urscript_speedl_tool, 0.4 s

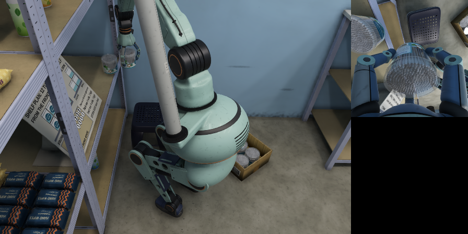R -239 796 1361, -1 100 -1, 75 0 -66, 78, tips 0 -41 147, 40 23 147, -47 27 147. Base. Camera 1393, 1 66 75, 100 -2 0

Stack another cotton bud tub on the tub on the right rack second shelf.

speedl(in_tool([-0.062, -0.217, -0.038, 0.01, 0.05, 0.09]), a=5)
rq_move(142)
set_thumb([0.000, 0.000, 0.000])
set_index([0.000, 0.000, 0.000])
set_middle([0.000, 0.000, 0.000])
set_base([0.000, 0.000, 0.000])
